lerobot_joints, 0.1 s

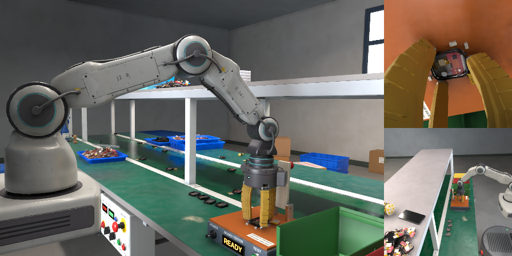R joints 15 63 75 42 76, 561 -131 67, 0 0 -100, 100 -2 0, 43. Torso joints 514. Camera -35 -685 377, 56 82 -8, 83 -56 1
{"j1.pos": 14.6, "j2.pos": 62.8, "j3.pos": 75.0, "j4.pos": 42.4, "j5.pos": 76.4, "grip.pos": 42, "t1.pos": 513.7}

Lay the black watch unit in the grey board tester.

{"j1.pos": 14.6, "j2.pos": 62.9, "j3.pos": 75.0, "j4.pos": 42.4, "j5.pos": 76.4, "grip.pos": 53, "t1.pos": 513.7}
